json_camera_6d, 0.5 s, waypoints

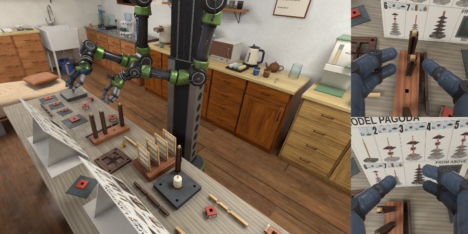R -550 -161 1067, -50 86 -9, -74 -38 55, 33, tips 0 -26 145, 12 24 147, -12 24 147. L -391 -102 1131, -55 83 -9, -71 -40 59, 33, tips 0 25 146, 12 -24 147, -12 -24 146. Base. Camera 795, 4 -84 -54
{"right": {"position": [-0.550, -0.161, 1.067], "rotation": [-0.440, -0.342, -0.830, -0.743, -0.380, 0.550], "gripper": 0.033, "thumb": [0.000, -0.026, 0.145], "index": [0.012, 0.024, 0.147], "middle": [-0.012, 0.024, 0.147]}, "left": {"position": [-0.391, -0.102, 1.131], "rotation": [-0.452, -0.382, -0.806, -0.706, -0.399, 0.585], "gripper": 0.033, "thumb": [0.000, 0.025, 0.146], "index": [0.012, -0.024, 0.147], "middle": [-0.012, -0.024, 0.146]}, "base": [0.000, 0.000, 0.000]}

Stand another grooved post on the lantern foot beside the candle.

{"right": {"position": [-0.569, -0.170, 1.074], "rotation": [-0.466, -0.359, -0.809, -0.702, -0.407, 0.585], "gripper": 0.033, "thumb": [0.000, -0.026, 0.145], "index": [0.012, 0.024, 0.147], "middle": [-0.012, 0.025, 0.147]}, "left": {"position": [-0.401, -0.091, 1.141], "rotation": [-0.452, -0.383, -0.806, -0.706, -0.399, 0.586], "gripper": 0.033, "thumb": [0.000, 0.025, 0.146], "index": [0.012, -0.024, 0.147], "middle": [-0.012, -0.025, 0.146]}, "base": [0.000, 0.000, 0.000]}
